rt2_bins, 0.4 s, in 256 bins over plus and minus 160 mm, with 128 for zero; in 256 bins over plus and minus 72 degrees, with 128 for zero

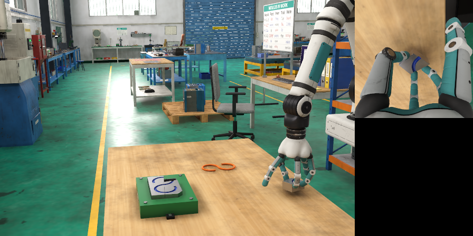R 388 108 42, 1 0 -100, -35 94 0, 41, tips 0 -29 147, 96 -31 142, 15 24 146, -16 24 146, -94 -31 143. Base. Camera 933 1227 520, -14 -97 -21, -99 15 -2

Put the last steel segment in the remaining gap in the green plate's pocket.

0 172 118 164 136 116 99 213 128 128 128 126 128 129 129 128 129 128 128 128 129 129 129 128 128 128
